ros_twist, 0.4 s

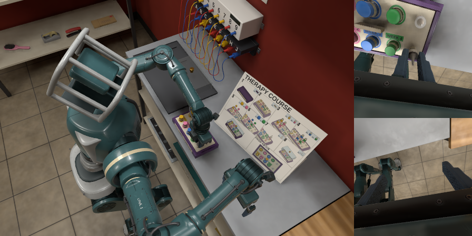R 321 -453 1048, 0 0 -100, 0 -100 0, 110. L 371 -139 872, 0 0 -100, 2 -100 0, 19. Base. Camera 20 -622 1937, 25 50 -83, 89 -45 0

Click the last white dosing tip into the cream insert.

right_twist: {linear: {x: 0.000, y: 0.000, z: 0.000}, angular: {x: 0.00, y: 0.00, z: 0.00}}
right_gripper: {position: 0.110}
left_twist: {linear: {x: 0.000, y: -0.001, z: -0.039}, angular: {x: 0.00, y: 0.00, z: 0.00}}
left_gripper: {position: 0.009}
cmd_vel: {linear: {x: 0.000, y: 0.000}, angular: {z: 0.000}}
